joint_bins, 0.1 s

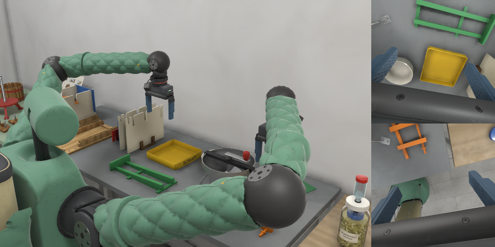R joints -7 119 22 116 -58 89 -147, 579 -463 1117, 0 0 -100, 0 -100 0, 110. L joints 119 41 -92 113 -63 97 -105, 631 105 1124, 0 0 -100, -4 100 0, 110. Torso joints 497. Base. Camera -449 -1043 1736, 67 63 -39, 68 -73 -1

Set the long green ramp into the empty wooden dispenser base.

128 128 128 128 128 128 128 255 127 130 126 132 126 125 141 255 128 128 128 128
